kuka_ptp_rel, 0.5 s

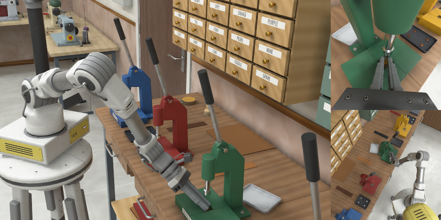R joints 26 62 31 115 15 -44 142, 612 7 44, 77 0 -64, 0 -100 0, 9. Torso joints 419. Camera 871 -983 824, -34 85 -40, 93 37 0

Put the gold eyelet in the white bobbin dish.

PTP_REL {A1 -2.77, A2 -6.31, A3 2.45, A4 9.57, A5 5.94, A6 -7.76, A7 2.08}
GRIP(7.2)
SET_torso({t1 -1.5})
